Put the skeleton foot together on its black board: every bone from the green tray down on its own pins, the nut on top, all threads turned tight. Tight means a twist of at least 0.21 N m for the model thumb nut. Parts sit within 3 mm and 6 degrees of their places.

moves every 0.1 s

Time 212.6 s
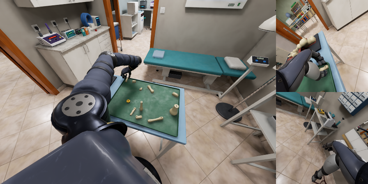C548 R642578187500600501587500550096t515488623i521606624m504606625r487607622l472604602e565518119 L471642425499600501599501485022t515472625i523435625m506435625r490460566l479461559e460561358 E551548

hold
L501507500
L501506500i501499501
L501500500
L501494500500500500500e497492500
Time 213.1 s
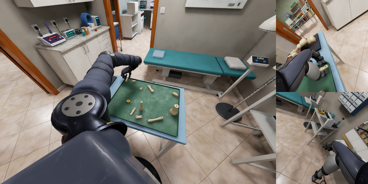C548 R642577187500600500587500550096t515488623i521606624m504606625r487607622l472604602e565518119 L471641425499600501599501485024t515472625i524433626m506434625r490460566l479461559e459561358 E551548

L499489501500500500500
L499486500i500501500
L499486499
L500488499499500499500
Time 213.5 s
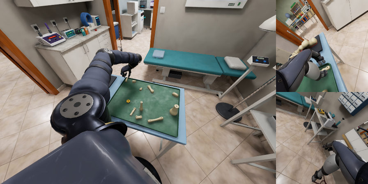C548 R642577187500600500587500550096t515488623i521606624m504606625r487607622l472604602e565518119 L471636425499600501599501485023t515472625i524434626m506434625r490460566l479461559e457557357 E551548

L500493500i499501500
hold
hold
hold
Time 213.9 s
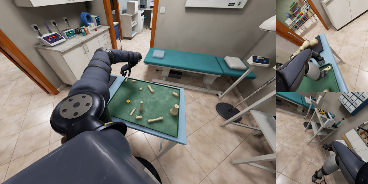C548 R642577187500600500587500550096t515488623i521606624m504606625r487607622l472604602e565518118 L471635424500600500599500485023t515472625i523435626m506434625r490460566l479461559e456557357 E551548

L500495500
L500491500
L500490500
L500494500
